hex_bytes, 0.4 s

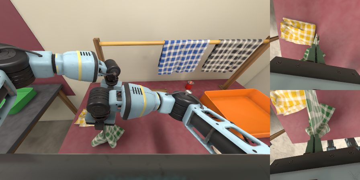R -156 437 184, -19 98 0, 98 19 2, 2. L -151 440 383, -18 98 -1, 98 18 0, 2. Base. Head 0 45. Camera 1431, 0 70 71, 100 0 0

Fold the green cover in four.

903AFD72D6EC802801F588F8AFC7306F480B7FBFAA800800800800800
